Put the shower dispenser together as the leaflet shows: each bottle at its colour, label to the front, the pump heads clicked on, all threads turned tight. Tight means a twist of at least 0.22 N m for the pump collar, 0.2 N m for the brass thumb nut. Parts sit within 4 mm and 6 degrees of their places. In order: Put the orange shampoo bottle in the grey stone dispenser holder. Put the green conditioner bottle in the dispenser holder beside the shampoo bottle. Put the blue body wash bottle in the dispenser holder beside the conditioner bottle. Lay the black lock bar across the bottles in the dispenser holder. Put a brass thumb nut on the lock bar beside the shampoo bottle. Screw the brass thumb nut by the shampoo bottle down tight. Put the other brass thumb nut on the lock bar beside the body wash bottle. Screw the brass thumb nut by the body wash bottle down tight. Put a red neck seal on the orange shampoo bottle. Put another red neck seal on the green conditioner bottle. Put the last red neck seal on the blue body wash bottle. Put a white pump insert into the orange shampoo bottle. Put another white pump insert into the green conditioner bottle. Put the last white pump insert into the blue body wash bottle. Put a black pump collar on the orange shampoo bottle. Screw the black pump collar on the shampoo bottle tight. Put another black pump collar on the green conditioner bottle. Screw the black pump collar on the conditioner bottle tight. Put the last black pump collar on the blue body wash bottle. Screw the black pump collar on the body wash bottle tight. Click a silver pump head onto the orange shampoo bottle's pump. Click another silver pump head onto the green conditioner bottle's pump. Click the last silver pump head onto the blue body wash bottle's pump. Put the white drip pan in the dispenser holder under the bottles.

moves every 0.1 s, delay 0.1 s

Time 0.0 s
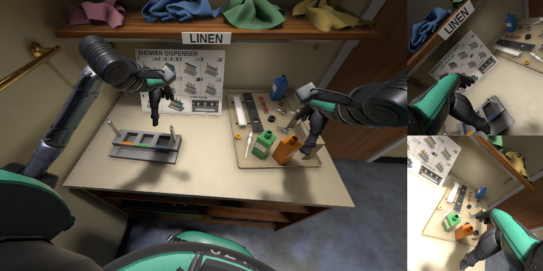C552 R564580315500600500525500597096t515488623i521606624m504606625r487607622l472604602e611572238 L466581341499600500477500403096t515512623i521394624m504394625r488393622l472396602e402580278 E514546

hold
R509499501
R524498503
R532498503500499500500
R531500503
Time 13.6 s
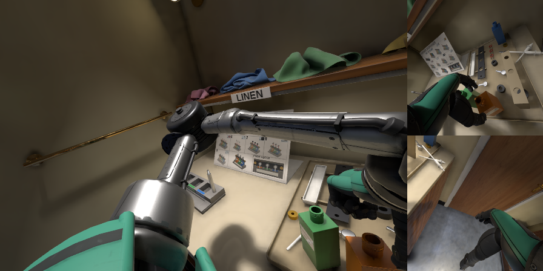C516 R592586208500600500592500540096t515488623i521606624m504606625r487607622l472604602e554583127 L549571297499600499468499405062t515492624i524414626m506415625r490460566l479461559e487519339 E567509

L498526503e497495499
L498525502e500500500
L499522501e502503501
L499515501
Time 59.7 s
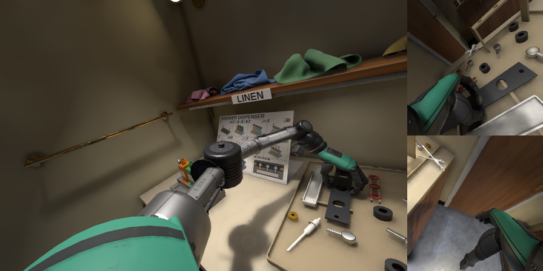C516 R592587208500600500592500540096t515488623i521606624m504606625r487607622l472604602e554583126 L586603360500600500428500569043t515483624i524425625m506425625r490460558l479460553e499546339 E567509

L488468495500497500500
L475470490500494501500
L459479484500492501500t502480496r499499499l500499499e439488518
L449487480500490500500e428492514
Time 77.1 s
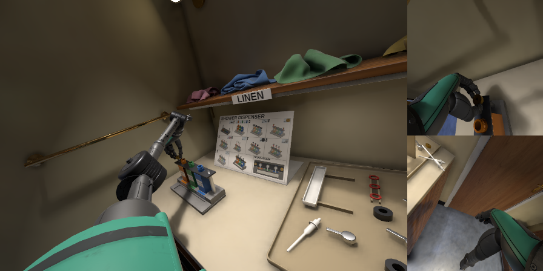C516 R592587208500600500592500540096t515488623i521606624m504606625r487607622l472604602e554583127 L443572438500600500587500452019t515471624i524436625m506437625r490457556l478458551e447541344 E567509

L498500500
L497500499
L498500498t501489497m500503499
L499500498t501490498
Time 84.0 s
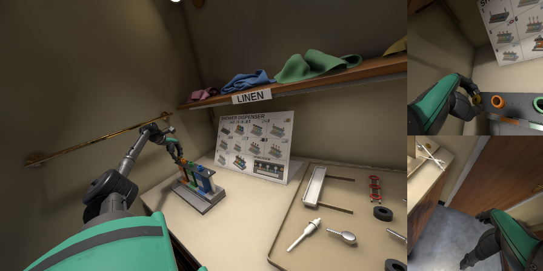C516 R592587208500600500592500540096t515488623i521606624m504606625r487607622l472604602e554583127 L443574437501600499482499402024t515472624i524433626m506433625r490459557l478458552e425546334 E567509

L500501500499449501500t501505500i500496500m500495500r500500502l500500501
L500500501499448501500t500505500l501503503
L500500501499448501500t500504500r500501506l501502504
L499501501499448501500r500500504l500501502
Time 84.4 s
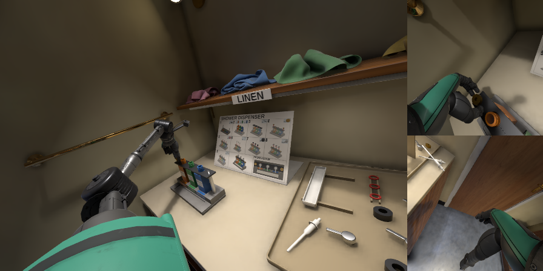C516 R592587208500600500592500540096t515488623i521606624m504606625r487607622l472604602e554583127 L443574438501600499551499414033t515477624i524429626m506429625r490459560l479461555e430543337 E567509

L500501500499453501500t500496501i500506500m501505500r500501506l500500505
L500501500499461501500
L499500500499468501500t500495500i500506500m500505500
L499500500499472501500t500495500i500505500m500505500
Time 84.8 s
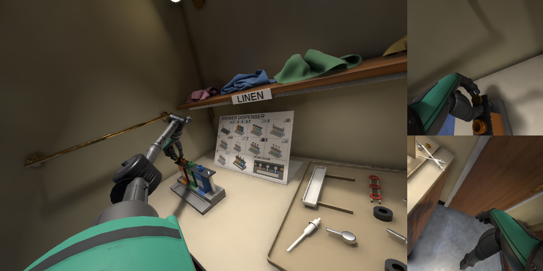C516 R592587208500600500592500540096t515488623i521606624m504606625r487607622l472604602e554583126 L443574438502600500591499459023t515473625i524435626m506434625r490460566l478461559e447542344 E567509

L500502499499481501500t500495499i500503499m500502499
L501503498499493501500t501489497i499505498m500504498r500499498l501500498
L499503499500500501500t502484495i498508497m499507497r500500497
L499502499i498509497m499508497r500500497l501500497
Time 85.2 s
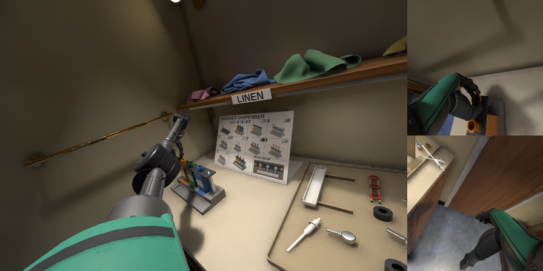C516 R592587208500600500592500540096t515488623i521606624m504606625r487607622l472604602e554583127 L443574438501600500595499468019t515469624i524436625m506435625r490460564l479461558e456540346 E567509

Li498510497m500508497r500500497
Lr500500497l501500498
Lt502486496r500500497l500500498
L499501500499504500500r500500497l500500498
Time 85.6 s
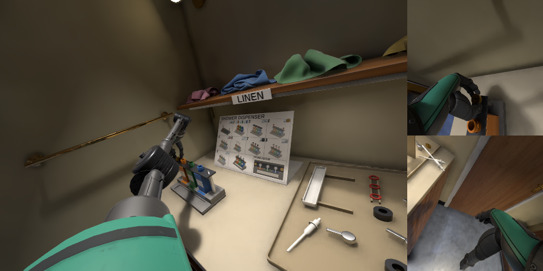C516 R592587208500600500592500540096t515488623i521606624m504606625r487607622l472604602e554583127 L443574438501600500595500468019t515469624i524436625m506435625r490460560l479461555e455541346 E567509

L499501500499517500500
L499501499500529500500r500499497l500499498
L499500499501537500500
L499500499500543500500e451504480
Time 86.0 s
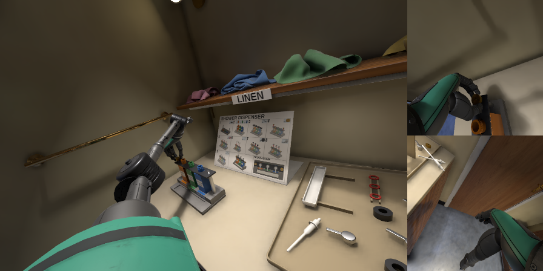C516 R592587208500600500592500540096t515488623i521606624m504606625r487607622l472604602e554583127 L443574438500600500574500433018t516470624i524436625m506436624r490459558l479460553e439542341 E567509

L499500499500548500500t500485495r499499499l500499498
L500500499501551499500
L500499499501552499500
L499499500501552499500r500499499l500499500
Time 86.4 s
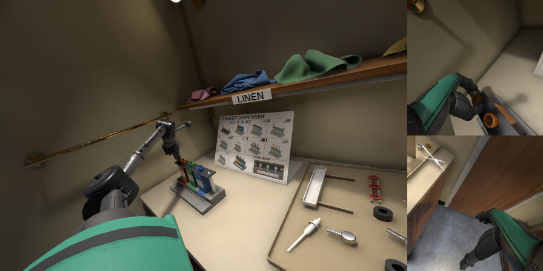C516 R592587208500600500592500540096t515488623i521606624m504606625r487607622l472604602e554583127 L443575437500600499523499403018t516469624i524436625m506435625r490458557l478459551e426544334 E567509

L499499500501552500500
L499498500502552500500
L500498501502545499500t500491498i499506499m500504499
L500497501502529499500t500498500i500501500m500501500
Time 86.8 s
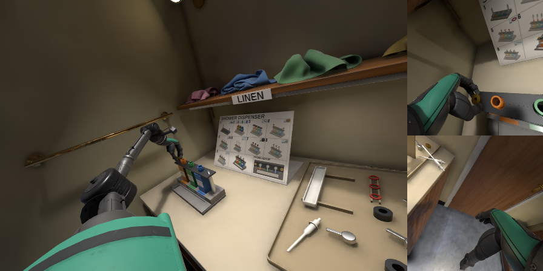C516 R592587208500600500592500540096t515488623i521606624m504606625r487607622l472604602e554583126 L443575437500600499456499410019t516470624i524436625m506436625r490458556l478458551e429544336 E567509

L500497500501507499500t500501500i500499500m500499500
L500498500500482500500i500498500m500498500e487507493
L499499499499463500500t499500499i500497500m500497500
L500500499499452500500t500501500i500497500m500497500
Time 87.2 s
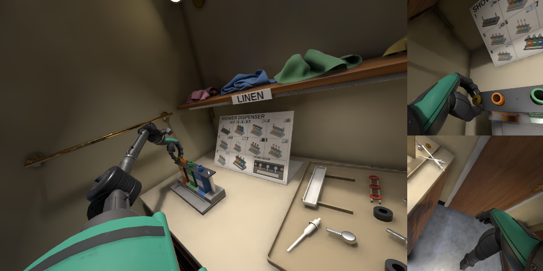C516 R592587208500600500592500540096t515488623i521606624m504606625r487607622l472604602e554583127 L443574437500600499478499403024t515473624i524434625m506433625r490458556l478458551e426546335 E567509

L501500500499448500500t500505500i500495500m500496500r500502502l500501501
L501501500499446500500m500496500r500501504l501502505
L500501501499446501500l500501503
L500501501499446501500r500501506l501501505
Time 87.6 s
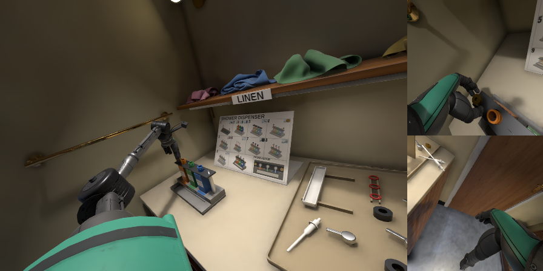C516 R592587208500600500592500540096t515488623i521606624m504606625r487607622l472604602e554583127 L443574437501600500541499409033t515477624i524429625m506429625r490459560l478460555e427543335 E567509

L500500500499448501500t500496500i500503500m500502500r500501506l501501505
L500500500499456500500t500495500i500505500m500504500
L500501500499465500500t500495500i500505500m500504500
L500501500499470500500t500496500i500505500m500504500r500500501
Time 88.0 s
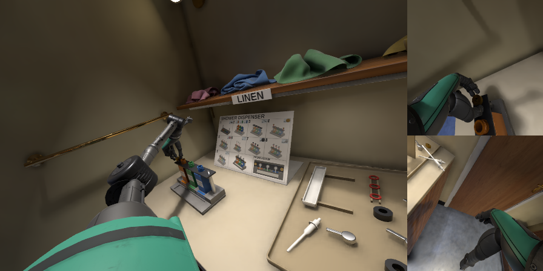C516 R592587208500600500592500540096t515488623i521606624m504606625r487607622l472604602e554583126 L443574438501600501586499450025t515473624i524434625m506432625r490460566l479461559e444542343 E567509

L501502499498475501500t500501500i500504500m500504500
L501503499m500504500
L501503499499498501500t501495499m500500499
L500502499t501488497i499505498m500503498r500500497l500500498
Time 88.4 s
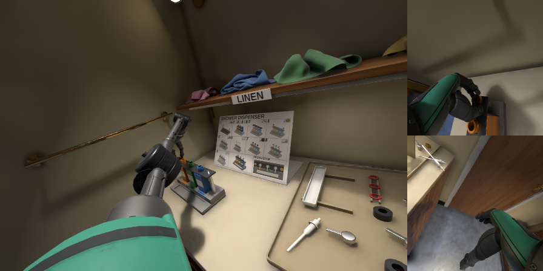C516 R592587208500600500592500540096t515488623i521606624m504606625r487607622l472604602e554583126 L443574438500600500595500469022t515473624i524436626m506436625r490460566l479461560e456540346 E567509

Lt501483495i499507497m500505497
Li499508497m500506498r500500497l501500497
Lt501485496m500506498r500500497
Lr500500497l501499498
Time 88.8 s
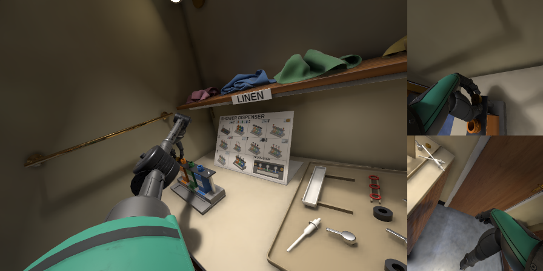C516 R592587208500600500592500540096t515488623i521606624m504606625r487607622l472604602e554583126 L443575438500600500595500468019t515470624i524437625m506436624r490460562l479461557e455541346 E567509

L499500500500510500500i498509498r500500497l500500498
L499500500500523500500r500500497l500500498
L499500499500533500500
L499500499500540499500r500499497l500499498e447503480
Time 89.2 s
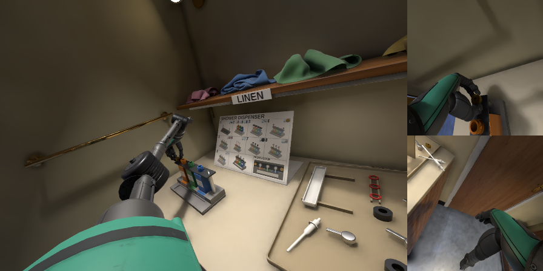C516 R592587208500600500592500540096t515488623i521606624m504606625r487607622l472604602e554583127 L443575438499600500583500444019t515470624i524437625m506436624r490460559l479460554e442542342 E567509

L499499499500546499500
L500500499501550499500
L500499499501552499500r500499499l500499498
L499499499501552499500
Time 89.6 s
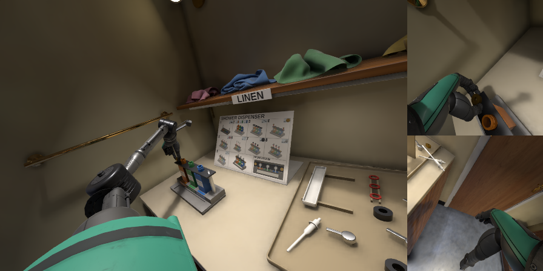C516 R592587208500600500592500540096t515488623i521606624m504606625r487607622l472604602e554583127 L443575437500600499531499405019t516470624i524436626m506436624r490459557l478459552e426543334 E567509

L499499500501552499500
L500498500501551499500r499499499
L500498501502550499500t500488496i499508497m499505498
L500497501502538499500t500495499i500503499m500502499r500499500
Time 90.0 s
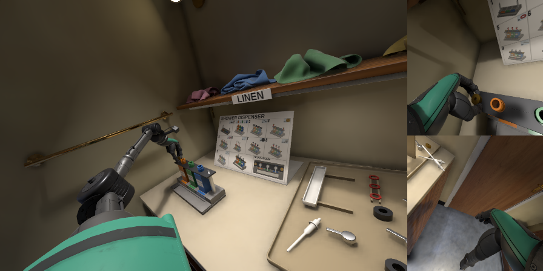C516 R592587208500600500592500540096t515488623i521606624m504606625r487607622l472604602e554583126 L443575437500600499462498408019t515470624i524437625m506436624r490458556l478459551e427544335 E567509

L500495500502520499500t500499500i500499500m500499500r501501501
L500495500500494500500t500501500i500498500m501498500
L500497499499471500500i500498500m500497500e481505489
L500499499499456500500t500501499i500497500m500497500
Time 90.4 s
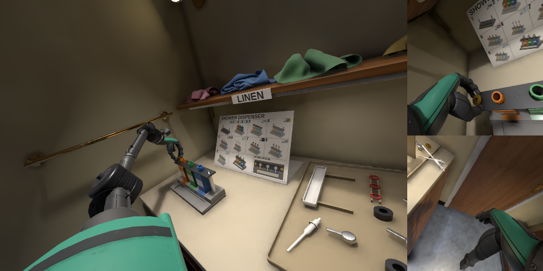C516 R592587208500600500592500540096t515488623i521606624m504606625r487607622l472604602e554583127 L442574437500600499462499407023t515473624i524435625m507434624r491459557l478459551e427544335 E567509

L501501500500449500500t500503499i500495500m500495500l500500501
L501501500499447500500t500505500i500495500m500495501r499501504l500500503
L501501500499446500500m500497501l500501503
L500500501499446500500r499499505l501502505
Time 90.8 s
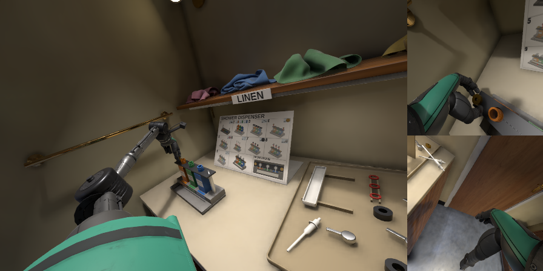C516 R592587208500600500592500540096t515488623i521606624m504606625r487607622l472604602e554583127 L443574437501600499532499405032t515477624i524429625m506429625r490460560l478459553e426542334 E567509

L500501501499446501500r500500505l500501503
L500501500499452501500t500496500i500505500m500505500r500500505l501501505
L501501500499461501500
L500501500499468500500i500506500m500505500
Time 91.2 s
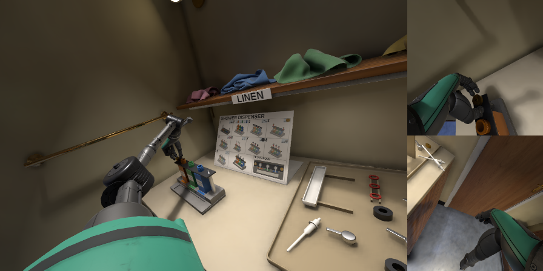C516 R592587208500600500592500540096t515488623i521606624m504606625r487607622l472604602e554583126 L442573438500600500584500445027t515474624i524433626m506432625r490460566l479461559e442542342 E567509

L500501500499471500500t500497500i500505500m500505500l500500501
L501502499499481500500t500501500i499501500m499500500
L502503498498494501500t500495499i499502499m500501499r500500499l500500499
L500503498t501490497i499504498m500504498r500500497l500500497
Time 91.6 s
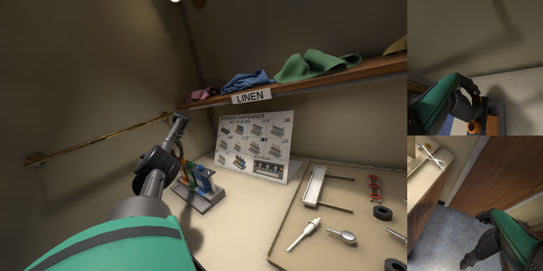C516 R592587208500600500592500540096t515488623i521606624m504606625r487607622l472604602e554583126 L443574438500600500595500469023t515473624i523436625m506434625r490460566l479461559e456541346 E567509

Lt501485496i499507498m500507498l501500497
Lm500506498r500500497l501499497
Lt500487497i499508498m500507498r500500497l501499498
Ll500500498
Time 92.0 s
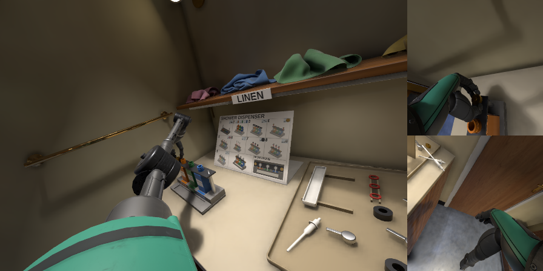C516 R592587208500600500592500540096t515488623i521606624m504606625r487607622l472604602e554583127 L443574437500600499595500468019t516470623i524437625m507436625r490460562l479460556e456541346 E567509

L499500500500504499500r500500497l500500498
L499500500500516499500l500500498
L499500500501527499500
L500500499501535500500t501486496r500499497l500499498
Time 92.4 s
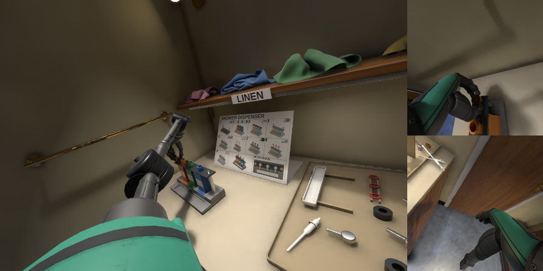C516 R592587208500600500592500540096t515488623i521606624m504606625r487607622l472604602e554583127 L443574438500600500587500451018t515471624i524438625m507437625r490460559l479460553e445542343 E567509

L500500499500542500500e450498479
L500500499500548499500
L500500499500551498500
L500499499501552499500r500499499l500499499
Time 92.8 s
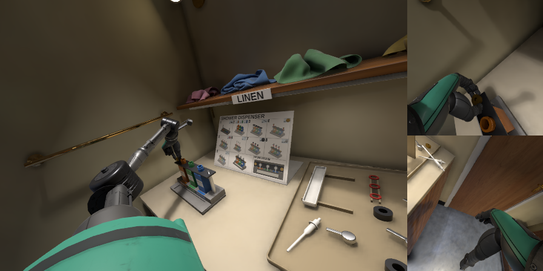C516 R592587208500600500592500540096t515488623i521606624m504606625r487607622l472604602e554583127 L443574438500600499541499409018t516470624i524437625m507436625r490459557l478459552e428541335 E567509

L500499499501552499500e485508491
L500499500501552499500
L500498500501552499500t500487496r499498499
L500497500502547499500t500492498i499505499m499505498r500499500
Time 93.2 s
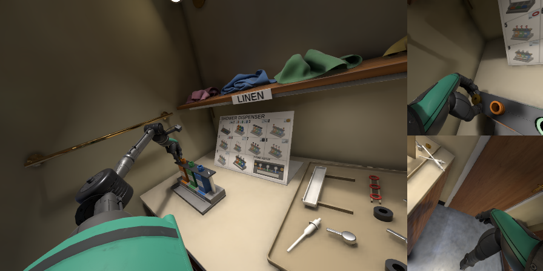C516 R592587208500600500592500540096t515488623i521606624m504606625r487607622l472604602e554583126 L443575437499600499463498407018t516470624i524437625m507436625r490457556l478458551e426544334 E567509

L500497501502531499500t500498500i500501500m500501500r500501500
L500496500501510499500t500501500i500499500m500499500
L500497500500484500500i500498500m501498500
L500498499499464500500t500500499i500497500m500497500
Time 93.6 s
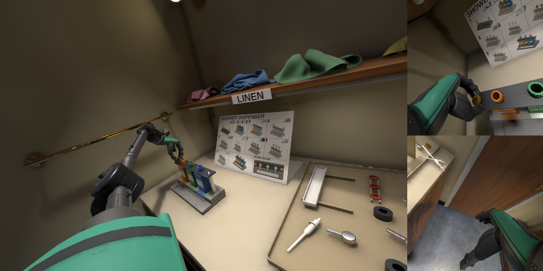C516 R592587208500600500592500540096t515488623i521606624m504606625r487607622l472604602e554583126 L443574438500600499454499411022t516472624i524436625m507435625r490459556l478458551e429543336 E567509

L500500499499452500500t500501500i500497500m500497500
L500501500499448500500t500505500i500495500m500495500r500501502l500501501
L501501500499447500500t499505500i500495500m500496500r500501504l501503503
L501500500499446500500t499504500r500501507l500501504e519498512
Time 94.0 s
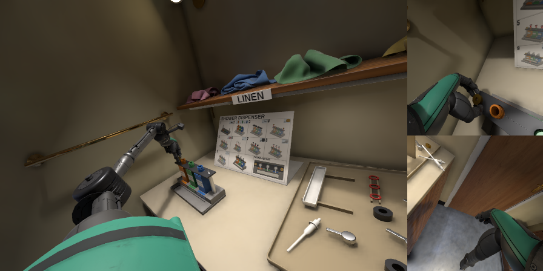C516 R592587208500600500592500540096t515488623i521606624m504606625r487607622l472604602e554583127 L443574437501600499521499402031t516476624i524430625m507430625r490460558l478460552e425541334 E567509

L500500501499446501500l500501503
L500500501499447501500t499498501i500502500m500502500r500500506l501501506
L501501500499455501500t500496500i500505500m500505500l501501505
L501501500499464500500t500495500i500505500
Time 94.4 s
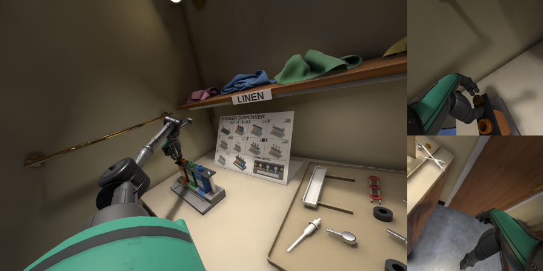C516 R592587208500600500592500540096t515488623i521606624m504606625r487607622l472604602e554583126 L443574438501600500580500440029t515475624i524431625m507431625r490460566l479461559e440542341 E567509

L500501500499470500500t500495500i500505500m500505500
L500502499499474500500i500505500m500505500
L501503499499486501500t500499500i500501500m500501500
L501503499499497501500t501494498i499502499m500502499r500500498l500500499
